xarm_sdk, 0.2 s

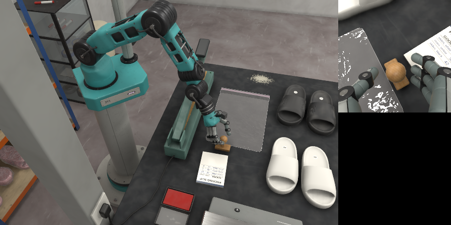R 541 344 72, 60 21 -77, 33 -94 1, 47, tips 0 -32 122, 19 31 123, 0 31 123, -19 31 123. Camera 1120 -118 989, -64 26 -72, 44 90 -7
arm.set_servo_cartesian([540.8, 343.9, 72.3, 179.6, -39.8, 19.8])
arm.set_gripper_position(380)
arm.move_thumb(0.0, -31.6, 121.6)
arm.move_index(19.3, 30.5, 123.2)
arm.move_middle(0.0, 30.5, 123.2)
arm.move_ring(-19.3, 30.5, 123.2)

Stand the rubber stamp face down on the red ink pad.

arm.set_servo_cartesian([540.7, 344.9, 72.4, 179.7, -39.8, 19.8])
arm.set_gripper_position(347)
arm.move_thumb(0.0, -27.9, 121.6)
arm.move_index(19.3, 26.8, 123.1)
arm.move_middle(0.0, 26.8, 123.1)
arm.move_ring(-19.3, 26.8, 123.1)
